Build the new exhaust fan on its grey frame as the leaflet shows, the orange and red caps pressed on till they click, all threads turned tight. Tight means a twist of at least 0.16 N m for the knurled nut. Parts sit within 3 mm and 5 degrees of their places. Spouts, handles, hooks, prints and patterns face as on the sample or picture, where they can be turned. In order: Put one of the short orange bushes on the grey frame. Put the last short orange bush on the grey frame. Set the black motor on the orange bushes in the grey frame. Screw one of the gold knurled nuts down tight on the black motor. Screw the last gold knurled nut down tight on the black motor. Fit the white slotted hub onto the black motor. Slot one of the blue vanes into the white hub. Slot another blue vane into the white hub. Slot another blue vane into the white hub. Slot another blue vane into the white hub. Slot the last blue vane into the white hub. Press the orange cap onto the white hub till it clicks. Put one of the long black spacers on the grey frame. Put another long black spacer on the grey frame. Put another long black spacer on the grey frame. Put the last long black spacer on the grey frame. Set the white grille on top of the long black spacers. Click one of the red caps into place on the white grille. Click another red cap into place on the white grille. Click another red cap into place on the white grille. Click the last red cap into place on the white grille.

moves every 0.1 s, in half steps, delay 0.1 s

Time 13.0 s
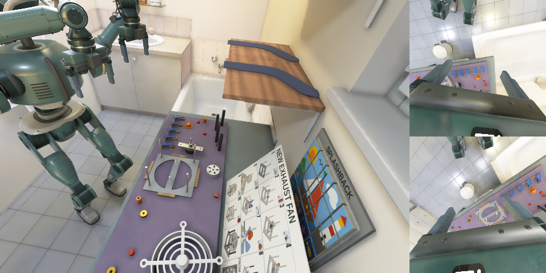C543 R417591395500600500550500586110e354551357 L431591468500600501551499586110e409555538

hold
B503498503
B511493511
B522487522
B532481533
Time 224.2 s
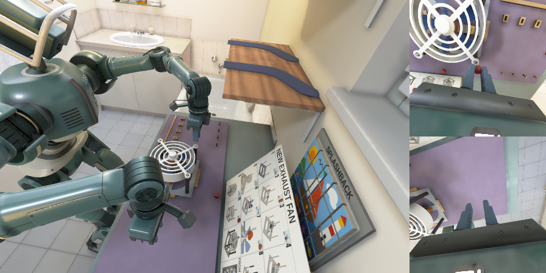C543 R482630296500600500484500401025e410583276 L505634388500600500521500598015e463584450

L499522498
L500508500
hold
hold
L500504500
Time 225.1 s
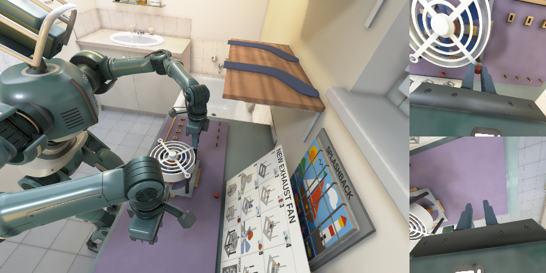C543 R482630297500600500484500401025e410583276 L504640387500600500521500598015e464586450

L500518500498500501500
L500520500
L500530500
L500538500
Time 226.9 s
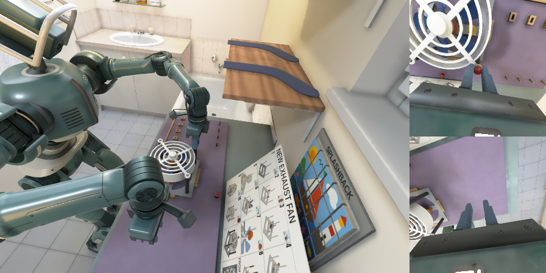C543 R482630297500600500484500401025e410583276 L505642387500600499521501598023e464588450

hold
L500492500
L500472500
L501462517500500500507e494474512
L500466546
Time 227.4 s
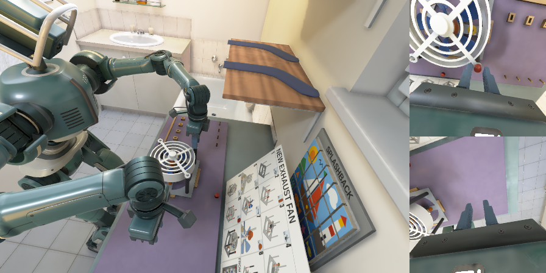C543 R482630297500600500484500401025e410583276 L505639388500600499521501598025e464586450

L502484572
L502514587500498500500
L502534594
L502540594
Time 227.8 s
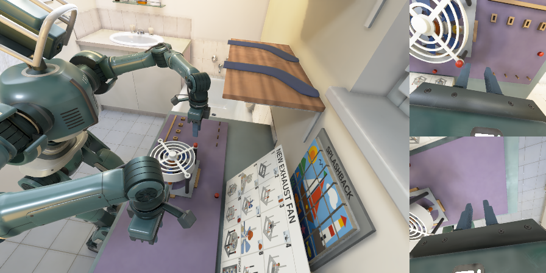C543 R482630297500600500484500401025e410583276 L505636402500600499520501598032e462584463

L502538594
L502538597
L502538597e475514572
L502538597501498502500
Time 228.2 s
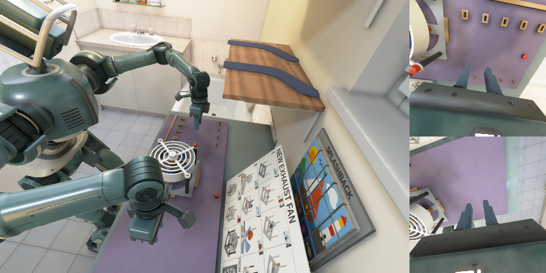C543 R482630297500600500484500401025e410583276 L505645423500600499520501598032e459588482

L504538596
L502540594
L502538597
L502536594
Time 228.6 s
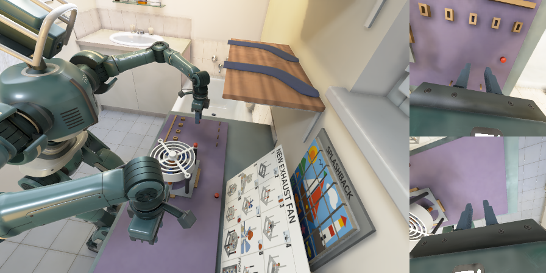C543 R482630296500600500484500401025e410583276 L505654445500600499519501598032e452593497

L502536574
L501536547
L502528522
hold
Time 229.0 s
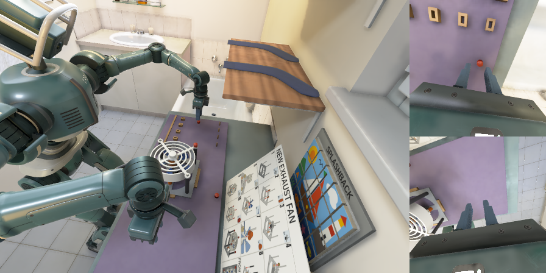C543 R482630297500600500484500401025e410583276 L504663462499600499519501598032e446598506

L500502500
hold
hold
L502512499
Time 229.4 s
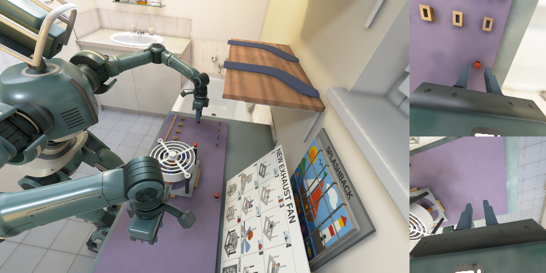C543 R482630297500600500484500401025e410583276 L505664462500600499519501598032e446598506

L502522499e504498495
L500528500e505500494
Re500496500 L500524497500498500468e503508498
L499516498
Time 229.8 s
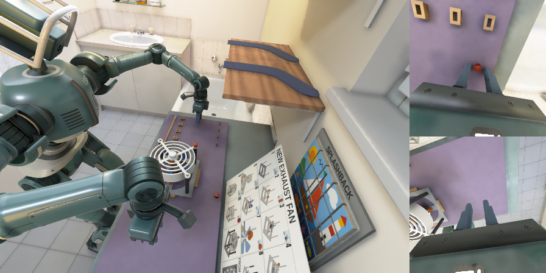C543 R482630296500600500484500401025e410584276 L505668462499600499519501598031e446598505

L500508500
hold
L500504500
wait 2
L496486495
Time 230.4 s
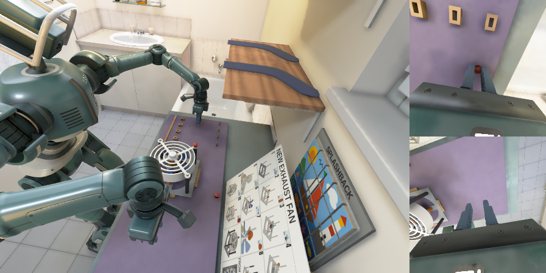C543 R482630297500600500484500401025e410583276 L505670462500600499518501598016e447599505

L492470486
L478460459
L460460430
L456460418
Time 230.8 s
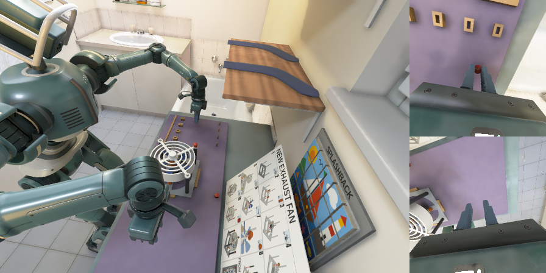C543 R482630297500600500484500401025e410583276 L501663455500600499518501598016e447597504

L453462417
L453462417500500500500
L455464416e524474459
L454462414e524470453
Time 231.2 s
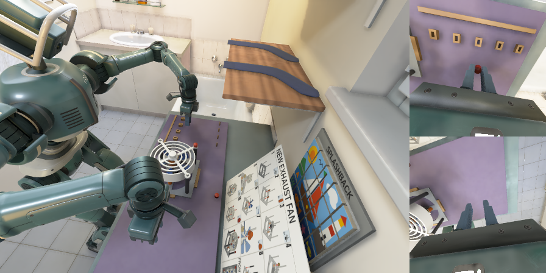C543 R482630297500600500484500401025e410583276 L491654436500600500518500598016e451593499

L452462416e523472452
L453464417e522474447
L456464418
L456462415
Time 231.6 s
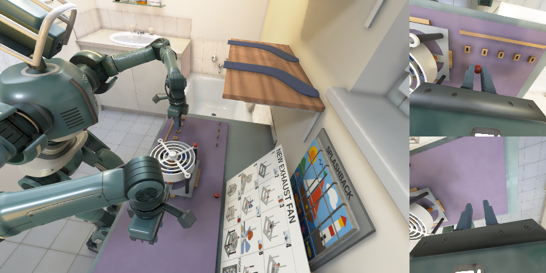C543 R482630297500600500484500401025e410583276 L480645414500600500518500598016e457585484

L454464414
L453464417
L457468422
L471488447e505484451
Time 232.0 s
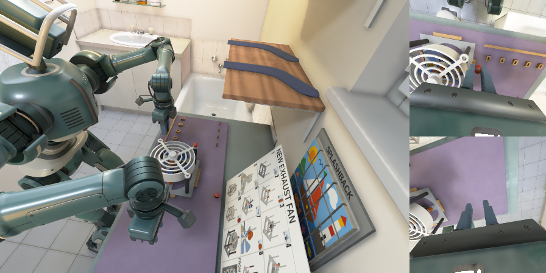C543 R482630297500600500484500401025e410583276 L472638398500600500518500598016e460581473

L484506469
L495508486
R500500500
hold
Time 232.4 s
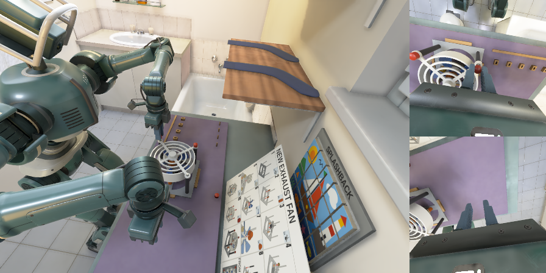C543 R482630297500600500484500401025e410583276 L468638391500600499518501598016e461579465

hold
L498504501
L498508501
L500512503
L500512503
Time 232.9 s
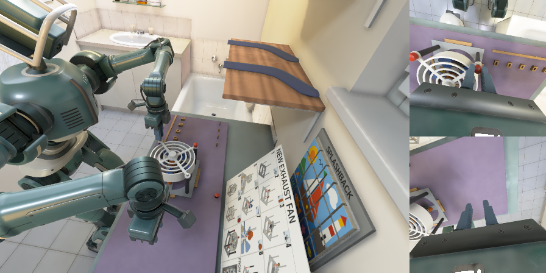C543 R482630296500600500484500401025e410583276 L468639392499600499518501598016e461580465

L500514500
L499516498
L499518498
L500524500498502501500
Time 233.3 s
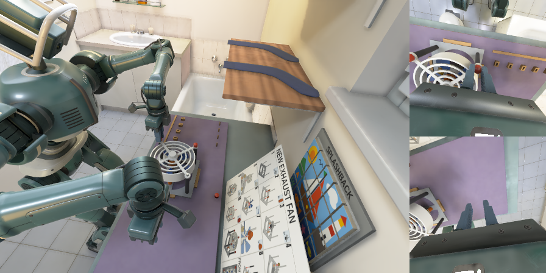C543 R482630297500600500484500401025e410583276 L468641392500600499518501598016e461581465

L500532500
L500538500
L500538500
hold
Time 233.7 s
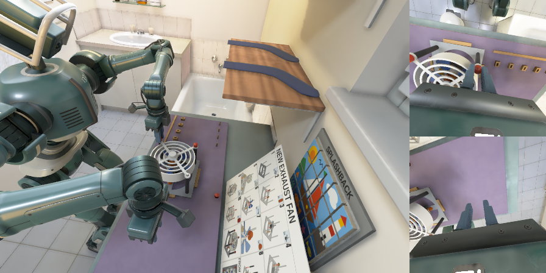C543 R482630297501600500484500401025e410583276 L468642392500600498519502598016e462582466

hold
hold
L500524500
L500514500
L500506500
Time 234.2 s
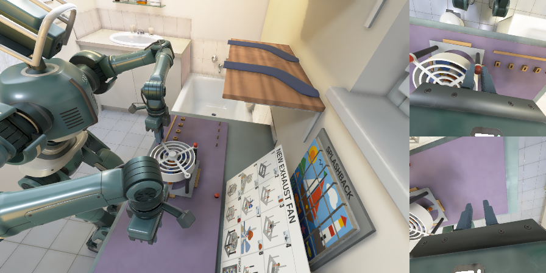C543 R482630296501600500484500401025e410583276 L468642392500600498519501598016e462582466

L500500500
L500498500
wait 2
L499498498500500500510
hold
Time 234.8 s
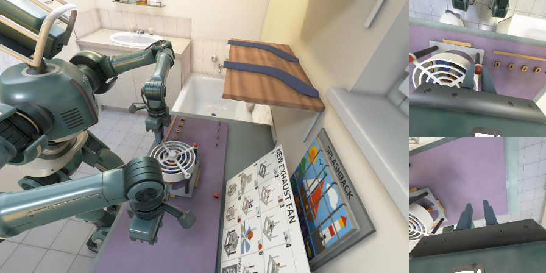C543 R482630296500600500484500401025e410583276 L468642392499600499519501598016e462582466

L500498500
hold
R506504508501508502507 L501492502
R515512519501520502500 L500476500
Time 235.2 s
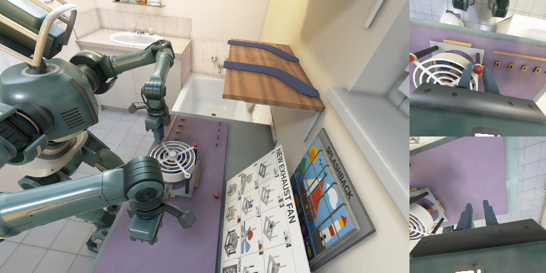C543 R482630296500600500484500401025e410583276 L468642392500600499519501598026e462582466

R530522535500536503500 L502466519500500500540
R543530552502554506500 L504466550503500500540e484480545
R554536567502566506500 L507472578503500500540e478486570
R560538570502570506500 L508480588500500500500e474498584
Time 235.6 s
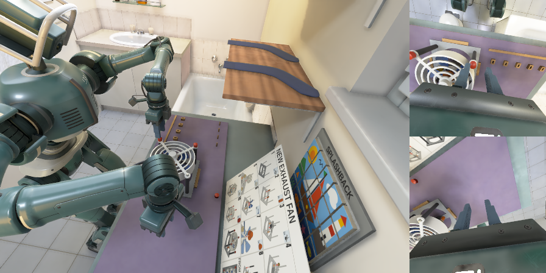C543 R488634304498600502458501409032e418583281 L469635397500600499519501598039e460578470

R560538570504572505500 L508484592e469506587
R558540569505572504500 L508486595e464506584
R558540569507572502500 L508486595503500500500
R560538570507570502500 L510484594
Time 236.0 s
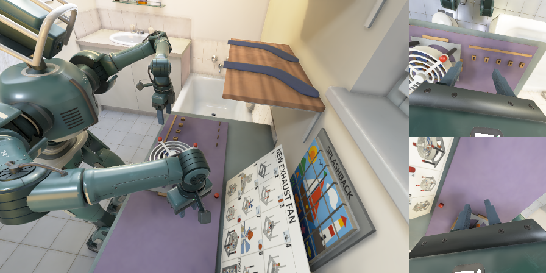C543 R503644322495600508413500450032e435587298 L470631420500600499519501598070e450579494

R560538570506570501500 L508484592
R560538570506570501500 L507486591
R561536569507570499500 L507496573502498499500
R563536568508570497500 L504510545
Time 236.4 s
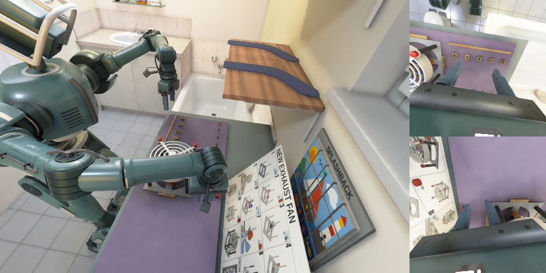C543 R515652336499599514400499495032e443592310 L471628438499600499519501598070e442583505

R550536555505558496500 L502516519
R531536534503536498500 L502510506
R515528513502516499500
hold
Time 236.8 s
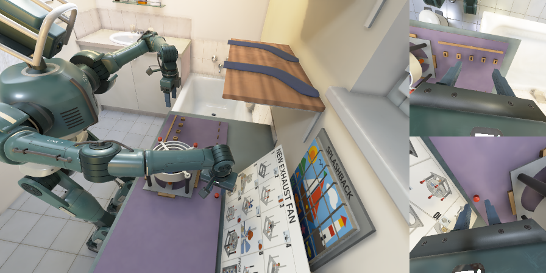C543 R525660347506598517407500536032e448600324 L472630444500600500518500598070e439585510

hold
hold
R500500500
R500502500
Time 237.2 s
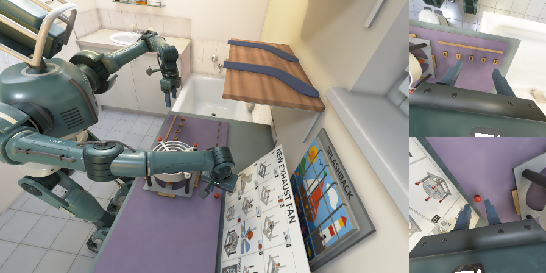C543 R526661348507598517408500538032e448601325 L472630444500600500518500598070e439585510

R500512500
R499522498
R500528500
R500526500500500500468
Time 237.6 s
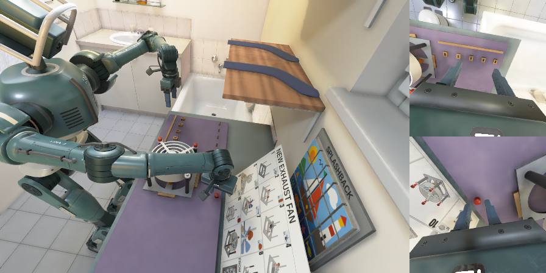C543 R526665348507598517408500538032e448602326 L472630444500600500518500598070e439585510

R500518500
R500508500
hold
hold
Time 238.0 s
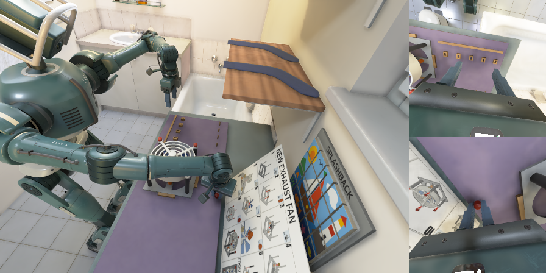C543 R526668348507598517408500538016e449604326 L472630444500600500518500598070e439585510

hold
R500486500
R497466500
R492444499
R484432499
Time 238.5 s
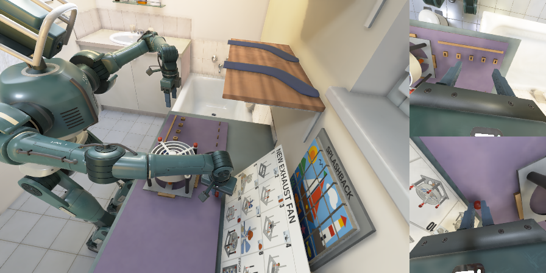C543 R526664348507598517408500538015e448602325 L472630444500600500518500598070e439585510

R470426503
R452426504
R440430504e462432438
R432434504e459436444
